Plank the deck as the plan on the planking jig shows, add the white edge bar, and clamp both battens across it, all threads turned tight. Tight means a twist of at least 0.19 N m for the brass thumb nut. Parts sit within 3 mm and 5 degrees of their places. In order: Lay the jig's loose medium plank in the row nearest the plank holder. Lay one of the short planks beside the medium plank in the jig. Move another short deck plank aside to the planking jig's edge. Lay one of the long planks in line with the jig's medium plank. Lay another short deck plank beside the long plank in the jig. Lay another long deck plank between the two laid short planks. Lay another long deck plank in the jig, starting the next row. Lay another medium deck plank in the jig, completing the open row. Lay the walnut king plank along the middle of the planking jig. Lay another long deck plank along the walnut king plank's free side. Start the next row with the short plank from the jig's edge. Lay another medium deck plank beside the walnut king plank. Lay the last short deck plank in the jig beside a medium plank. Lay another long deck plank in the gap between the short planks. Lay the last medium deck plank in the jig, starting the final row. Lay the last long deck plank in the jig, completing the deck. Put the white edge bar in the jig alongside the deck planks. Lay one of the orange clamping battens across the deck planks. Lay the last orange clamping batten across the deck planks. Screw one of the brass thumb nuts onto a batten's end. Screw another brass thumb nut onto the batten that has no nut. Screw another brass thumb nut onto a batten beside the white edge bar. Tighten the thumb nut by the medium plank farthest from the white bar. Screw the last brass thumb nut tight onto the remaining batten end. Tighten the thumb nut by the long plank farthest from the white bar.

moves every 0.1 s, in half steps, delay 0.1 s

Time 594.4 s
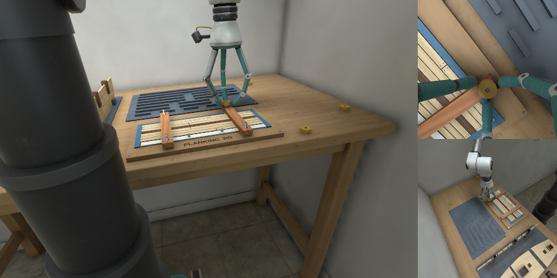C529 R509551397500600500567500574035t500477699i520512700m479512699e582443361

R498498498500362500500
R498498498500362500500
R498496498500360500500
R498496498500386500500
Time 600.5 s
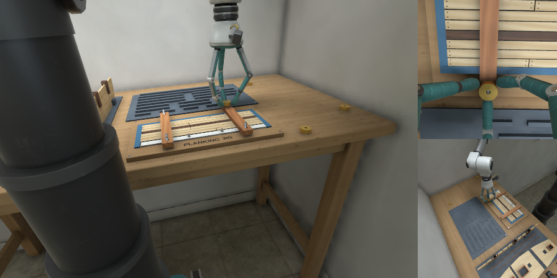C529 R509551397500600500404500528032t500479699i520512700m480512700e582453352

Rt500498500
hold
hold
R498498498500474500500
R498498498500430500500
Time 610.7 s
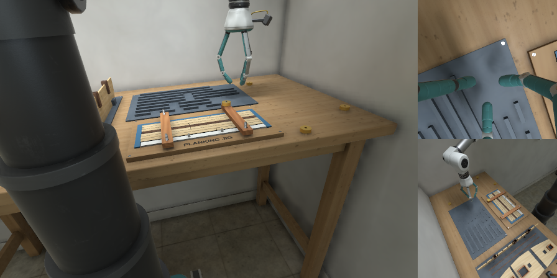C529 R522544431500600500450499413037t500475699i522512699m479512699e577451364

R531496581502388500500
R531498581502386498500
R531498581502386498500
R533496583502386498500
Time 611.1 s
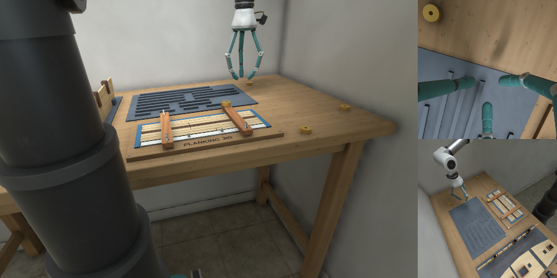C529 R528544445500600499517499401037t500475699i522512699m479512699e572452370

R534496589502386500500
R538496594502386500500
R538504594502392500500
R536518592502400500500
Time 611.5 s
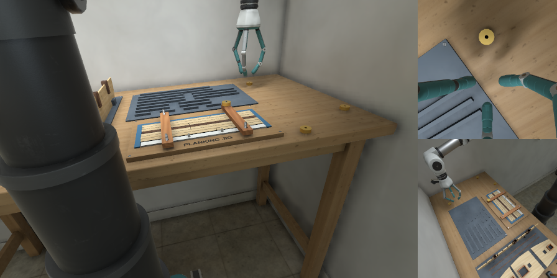C529 R534544462499600499575500434037t500475699i522512699m479512699e564452380

R530532577502420498500
R521538553502442498500
R512532528502466498500
R505518509
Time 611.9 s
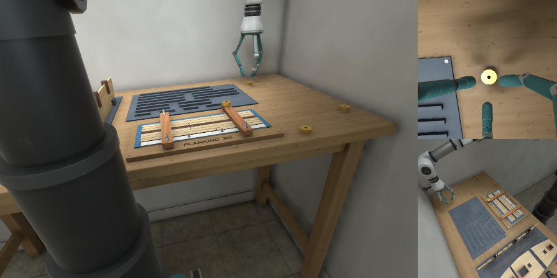C529 R539551474499600499595500468037t500475699i522512699m479512699e553453388

hold
R498498498
hold
hold
R496504497
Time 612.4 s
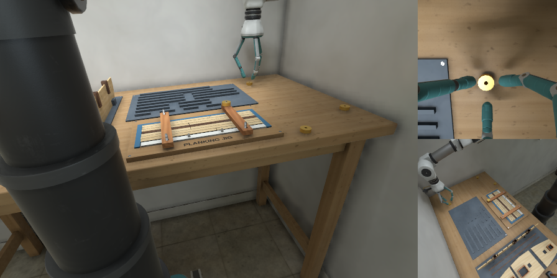C529 R539552474500600500595500470037t500475699i522512699m479512699e552453389

R496512497
R496520497
R498522498
R499520496
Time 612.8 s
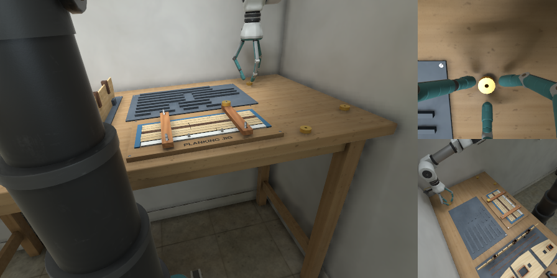C529 R539555474500600500595500470037t500475699i522512699m479512699e550455389

R499518496
R497512495
R496506497
R498502498
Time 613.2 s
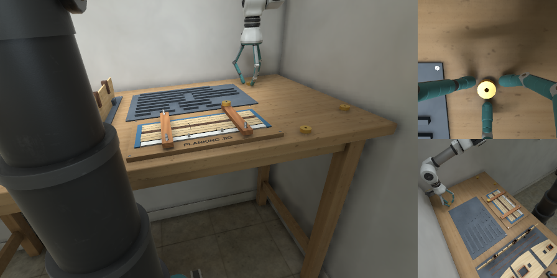C529 R539558474500600500595500470037t500475699i522512699m479512699e549456390

hold
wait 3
R499494496
hold
hold
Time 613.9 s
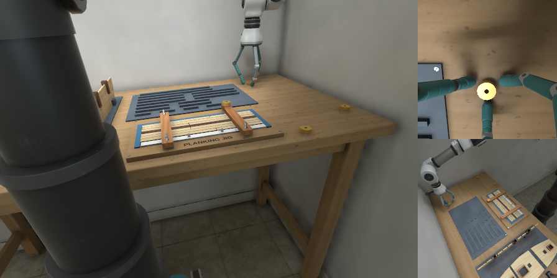C529 R539559474500600500595500470037t500475699i522512699m479512699e549456390

hold
Rt500501500i498499500m502499500
Rt500503500i496498500m504498500
Ri496498500m504498500
Rt500503500i496498500m504498500
Rt500503500i496498500m504498500
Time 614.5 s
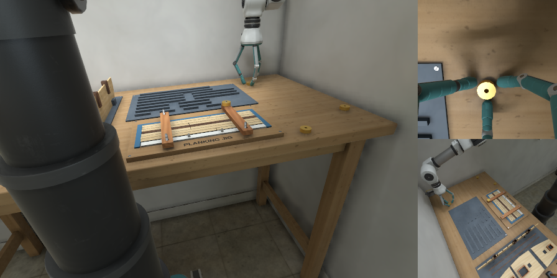C529 R539559474500600500595500470029t500478699i518510699m482510699e549456390

Rt500503500i496498500m504498500
Rt500503500i496498500m504498500
Rt500503501i496498500m500499500
Rt500501500i497498499m503498499
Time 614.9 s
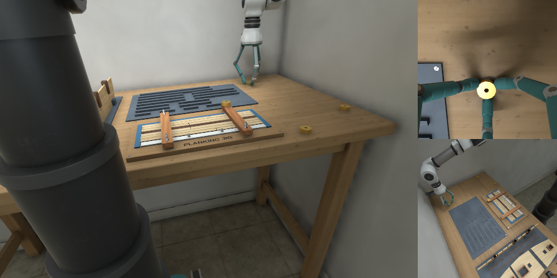C529 R539558474500600500595500470022t500481699i515508700m485509700e549456390

R499496496t500506498i491495497m510494497
Rt500510496i486492494m516491494
Rt500511496i485491494m516491494
R499492496
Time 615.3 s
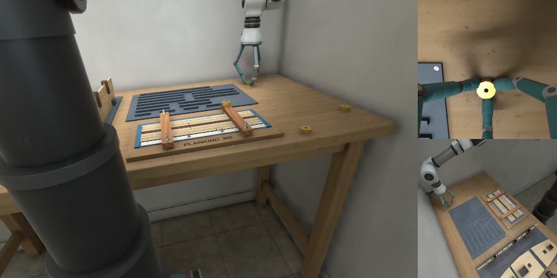C529 R539559474500600500595500470019t500482699i513508699m487508699e549456390

R495476493500498500500
R490456486500492500500m514491494
R475430472500476500500
R458416450500456500500
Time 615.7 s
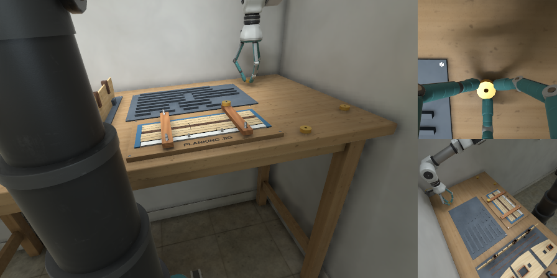C529 R537553473500600500597500475019t500482699i513508699m487508699e553454387

R432430420500434500500
R412460393500414500500
R399484379498400500500
R397494379498392500500
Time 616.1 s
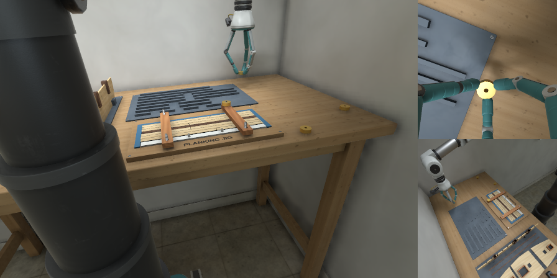C529 R524544457501600501597499522019t500482699i513508699m487508699e565450379

R399498383498388502500
R402498388498386502500
R406498390498386502500
R410498393498386500500
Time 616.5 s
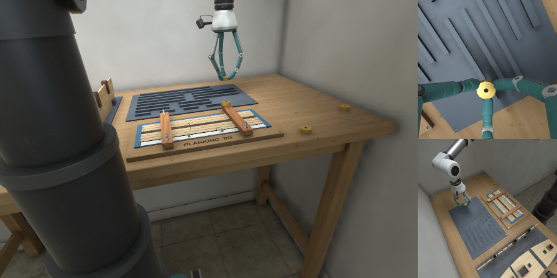C529 R507544437500600501561499579019t500482699i513508699m487508699e569450376

R410498393498388500500
R408496393498388500500i487491494
R404496390498388500500
R403498386498388502500
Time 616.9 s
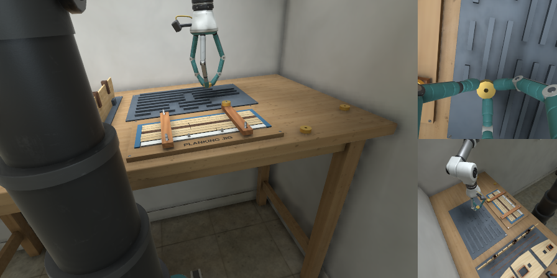C529 R491544418500600501496499600019t500482699i513507699m487508699e567451377

R399498381498390502500
R397498379498396500500
R404496388500414500500
R416498402500432500500
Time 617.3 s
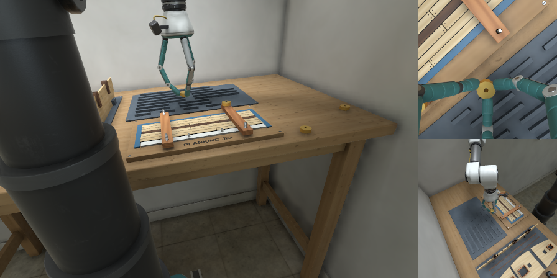C529 R474544397500600500437500578019t500482699i513507699m487508699e559456381

R438506425500454500500
R457514448498470500500
R476512470i487491495m513490495
hold
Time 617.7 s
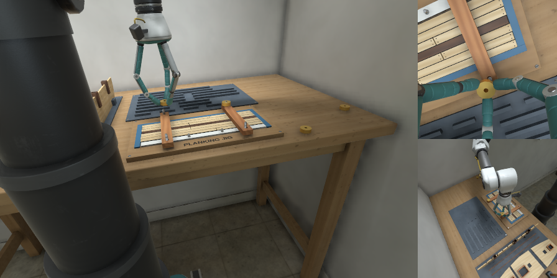C529 R465546387500600500422500562019t500482699i513507699m487507699e553460384

hold
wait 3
R498500500
hold
R498500500
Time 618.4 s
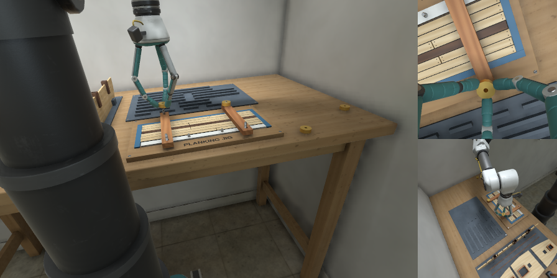C529 R465546387500600499421500562019t500482699i513507699m487507699e552461384

hold
hold
R498500500
R496502501
R496506501
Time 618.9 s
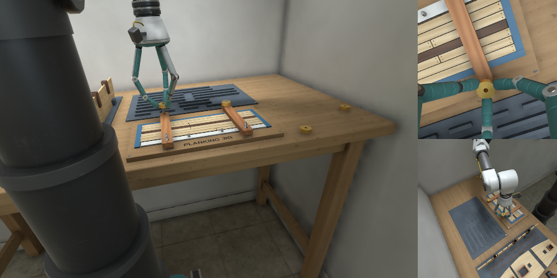C529 R465547387500600499421500562019t500482699i513507699m487507699e552461384

R496506499
R498508498
R498506498
R500504498
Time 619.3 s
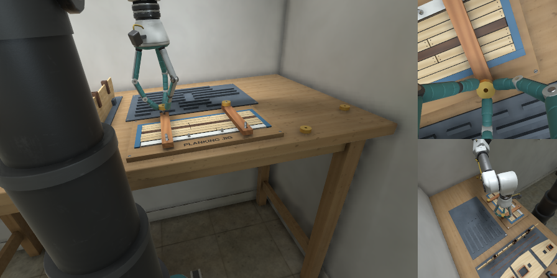C529 R464548387500600499421500562019t500482699i513507699m487507699e552461384

hold
hold
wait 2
R498502498
R498504498
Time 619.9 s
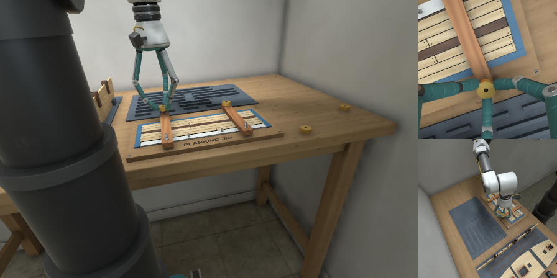C529 R464549388500600499421500562019t500482699i513507699m487507699e552462384

R498508498t500511496i488490495m513490494
R498508498
R498506498
R501504496502506500500
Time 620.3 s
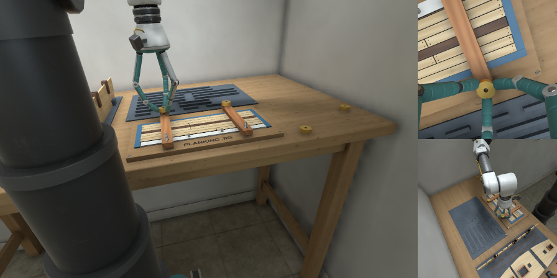C529 R464550388500600499421500562019t500482698i514506699m487507699e552462383

R501502496502546500500
R502500498500590500500
R503498496500622500500e509530467
R503498496500634500500
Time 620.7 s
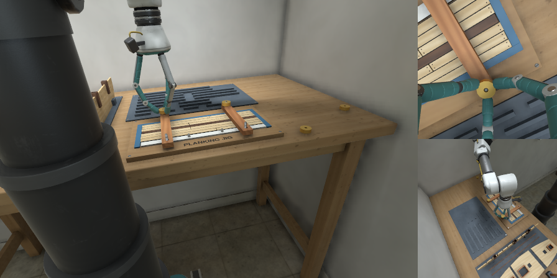C529 R464551388500600500446500584019t500482698i514506699m488508699e552465380

R503498496500636500500t500511497i486492495m511489495
R503498496500638500500
R501498496500638500500
R501498494500638498500e501538460
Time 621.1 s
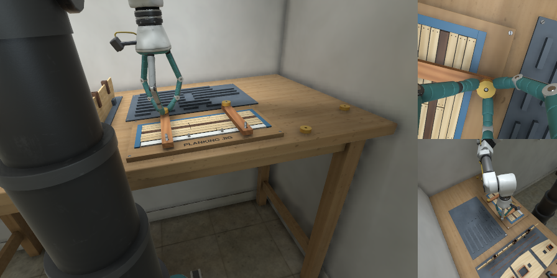C529 R465551388500600500525500597019t500482698i514506699m488507699e553471374

R501498494500636498500
R501498494500636500500
R501498494500638500500
R499498494500638500500i485493495m510489495e495540451
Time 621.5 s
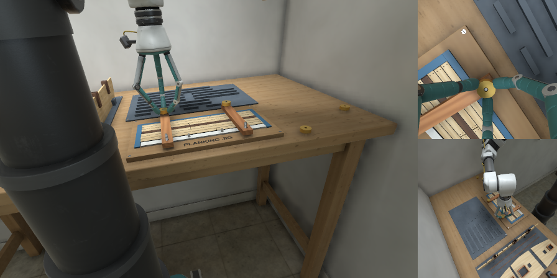C529 R465551387500600500589500546020t500481698i515506699m488507699e552478367

R499498496500638498500
R497498495500636498500
R497498495500636498500e490532458
R497498495502636500500e494522469
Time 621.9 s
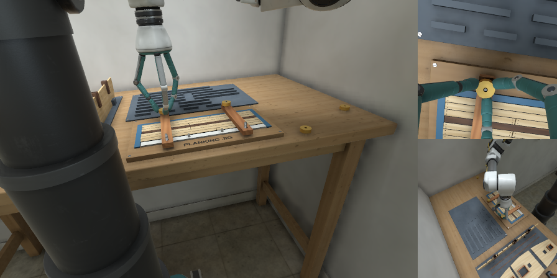C529 R465551387500600499594500465019t500481698i513506699m487506699e550485359

R497498495502638500500e498512482
R496498497502638500500e501504494
R496498497500638500500e501496504
R496498497500636500500e501494504
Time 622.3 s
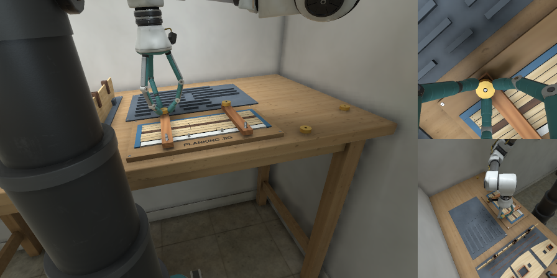C529 R465551386500600500537500407019t500481698i513507699m487506699e549487357

R496498499500636500500e500498500
R496496499500638500500i488492495m512490495e500498500
R498496500500638500500e502498500
R498498502500638500500e504496503
